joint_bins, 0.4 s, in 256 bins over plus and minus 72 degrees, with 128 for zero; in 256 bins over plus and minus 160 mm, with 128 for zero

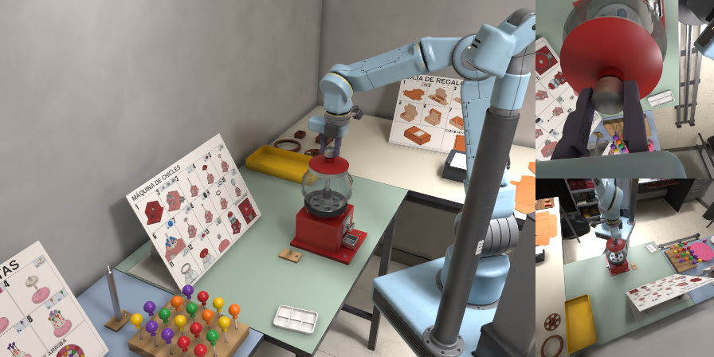R joints 11 15 50 107 -35 75 -101, 420 211 304, 0 -1 -100, -82 -57 0, 29. Torso joints 509. Base. Camera -616 843 918, 80 -33 -50, -38 -92 0

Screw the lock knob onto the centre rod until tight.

114 126 113 127 133 127 202 0 128 128 128 128
